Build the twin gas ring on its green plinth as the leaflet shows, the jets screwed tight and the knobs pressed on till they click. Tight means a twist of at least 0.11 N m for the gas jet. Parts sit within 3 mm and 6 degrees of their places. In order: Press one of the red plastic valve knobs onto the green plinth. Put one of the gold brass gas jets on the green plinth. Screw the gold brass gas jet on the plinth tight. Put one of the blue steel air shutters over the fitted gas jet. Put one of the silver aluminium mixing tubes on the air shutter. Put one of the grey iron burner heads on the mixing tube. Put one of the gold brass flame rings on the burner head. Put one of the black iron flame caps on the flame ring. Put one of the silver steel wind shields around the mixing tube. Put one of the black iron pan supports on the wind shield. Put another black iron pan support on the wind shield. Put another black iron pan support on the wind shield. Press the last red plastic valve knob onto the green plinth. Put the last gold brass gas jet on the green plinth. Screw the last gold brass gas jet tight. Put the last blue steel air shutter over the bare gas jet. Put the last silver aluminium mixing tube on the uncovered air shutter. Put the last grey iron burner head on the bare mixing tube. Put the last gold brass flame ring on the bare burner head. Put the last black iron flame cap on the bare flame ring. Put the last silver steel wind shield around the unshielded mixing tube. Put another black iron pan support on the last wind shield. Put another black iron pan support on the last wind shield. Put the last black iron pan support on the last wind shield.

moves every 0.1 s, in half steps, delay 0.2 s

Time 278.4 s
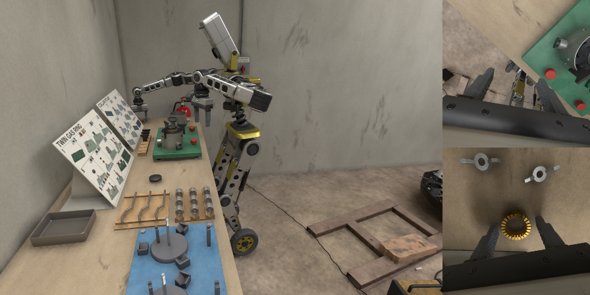C523 R361641684500600500592500540066e428568705 L480596536500600500437500578076e541559501

R500500500500500500460
R500500500500500500460
R500500500500500500490
R500500500500500500490
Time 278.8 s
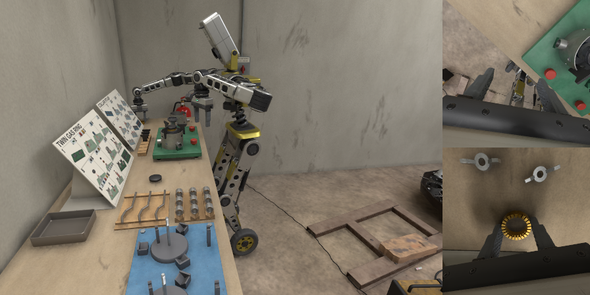C523 R361641684500600500592500540049e428568705 L480596536500600500437500578076e541559501

R500500500500500500490
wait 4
R500484500
R501466499
R504440496500498500500
R511422488500494500500
R528414471500488500500
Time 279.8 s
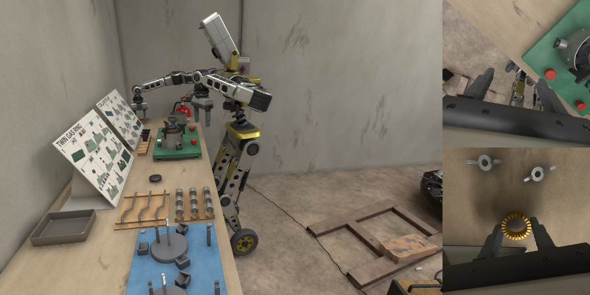C523 R362637684500600500592500540049e428567706 L480596536500600500437500578076e541559501

R547420453500480500500
R561434439500476500500e512462525
R572450430500476497500e510464515
R577464424500476497500
